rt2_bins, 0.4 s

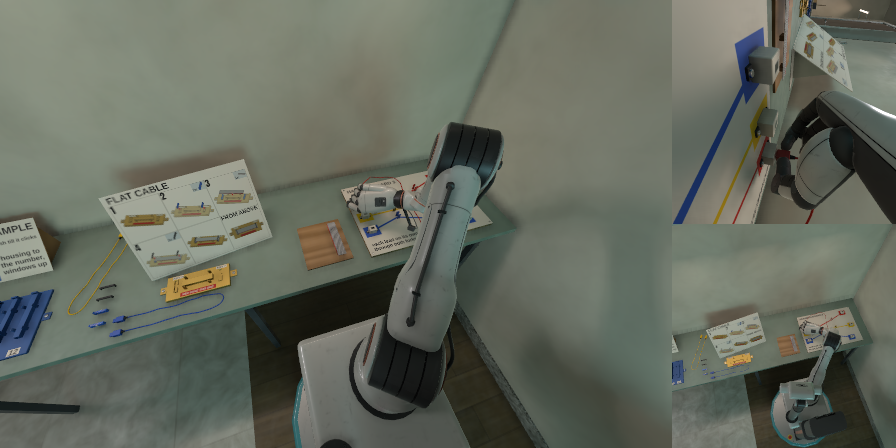R 675 -159 843, 85 9 -52, -4 99 10, 4, tips 22 48 154, 26 83 158, 9 64 89, -14 61 79, -31 60 72. Base. Camera 13 134 1580, 59 -18 -78, -29 -96 0

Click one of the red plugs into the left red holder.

0 118 127 132 128 128 128 225 129 123 128 127 135 127 128 127 134 128 125 134 128 126 133 128 128 128
